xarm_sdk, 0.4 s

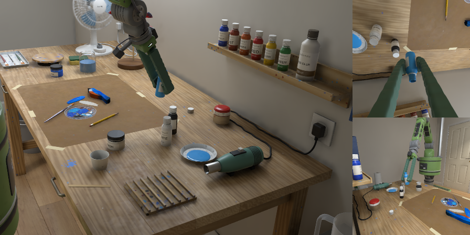R 755 323 170, 49 23 -84, -23 96 13, 32. Camera 122 -788 641, 48 77 -42, 86 -51 5
arm.set_servo_cartesian([754.6, 323.4, 170.4, 171.1, 32.1, -171.2])
arm.set_gripper_position(195)

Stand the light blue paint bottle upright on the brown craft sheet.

arm.set_servo_cartesian([708.5, 388.5, 122.2, 176.9, 35.0, -154.0])
arm.set_gripper_position(180)
